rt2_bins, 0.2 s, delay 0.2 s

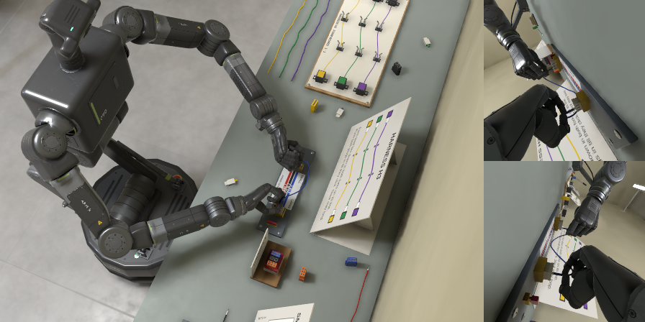R 642 -15 66, 92 9 -39, -2 98 19, 0, tips 16 41 104, 20 51 106, 6 44 67, -10 42 59, -22 40 53. L 646 151 64, 95 2 -32, 0 100 6, 0, tips 16 -41 105, 20 -52 106, 7 -43 67, -10 -42 59, -21 -40 53. Base. Camera 862 -722 1724, -21 43 -88, 92 39 -4

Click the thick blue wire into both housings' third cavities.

0 119 127 135 129 130 128 228 128 130 126 128 126 128 128 128 128 128 128 130 129 128 129 126 128 130 128 128 128 229 128 127 128 127 129 128 128 128 128 128 128 129 129 128 129 128 128 128
